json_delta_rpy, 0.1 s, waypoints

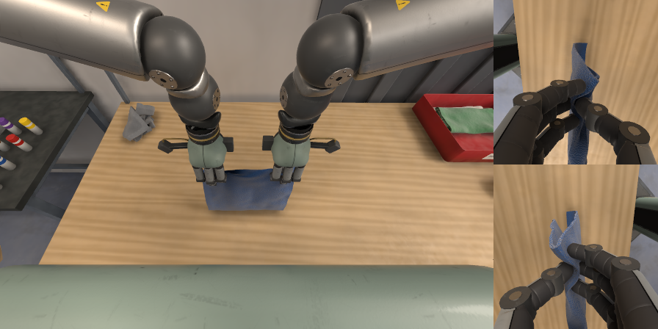R 377 -89 1061, -3 1 -100, -100 0 3, 3, tips 0 -12 145, 23 1 145, 0 9 147, -23 0 146. L 375 81 1060, -3 0 -100, 100 -1 -3, 2, tips 0 9 144, 23 1 145, 0 -11 147, -23 -1 146. Base. Head 0 57. Camera 124 0 1497, 54 0 -84, 0 -100 0

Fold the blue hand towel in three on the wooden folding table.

{"right": {"position": {"x": -16.7, "y": -0.2, "z": -12.3}, "rotation": {"roll": -0.1, "pitch": -1.2, "yaw": -0.1}, "grip": 0.00, "thumb": {"thumb_x": 0.0, "thumb_y": 10.7, "thumb_z": -4.6}, "index": {"index_x": 0.0, "index_y": -1.4, "index_z": -0.7}, "middle": {"middle_x": 0.0, "middle_y": -8.1, "middle_z": -3.0}, "ring": {"ring_x": 0.0, "ring_y": -3.8, "ring_z": -1.8}}, "left": {"position": {"x": -16.8, "y": 0.6, "z": -12.0}, "rotation": {"roll": -0.4, "pitch": -1.4, "yaw": -0.3}, "grip": 0.00, "thumb": {"thumb_x": 0.0, "thumb_y": -8.1, "thumb_z": -3.7}, "index": {"index_x": 0.0, "index_y": -0.2, "index_z": -0.5}, "middle": {"middle_x": 0.0, "middle_y": 7.5, "middle_z": -3.0}, "ring": {"ring_x": 0.0, "ring_y": 4.1, "ring_z": -2.6}}, "base": {"forward": 0.3, "left": 0.3, "turn_left": 0.0}, "head": {"pan": -0.4, "tilt": 0.0}}
